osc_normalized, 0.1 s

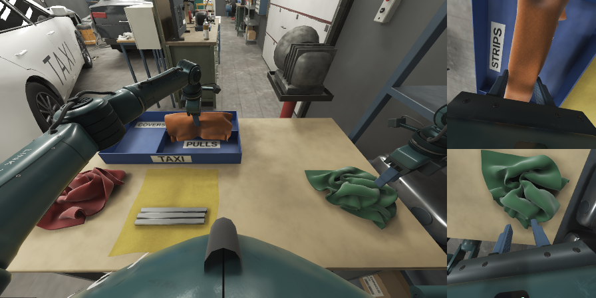R 367 -453 150, 0 0 -100, 34 -94 0, 40. L 679 107 140, 26 0 -97, -97 -1 -26, 50. Base. Head 0 45. Camera 111 0 526, 71 0 -71, 0 -100 0

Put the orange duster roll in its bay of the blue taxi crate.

[0.000, 0.000, 0.000, 0.000, 0.000, 0.000, 0.28, 0.000, 0.000, -0.027, 0.000, 0.007, 0.000, 0.20, 0.000, 0.000, 0.000, 0.000, 0.000]
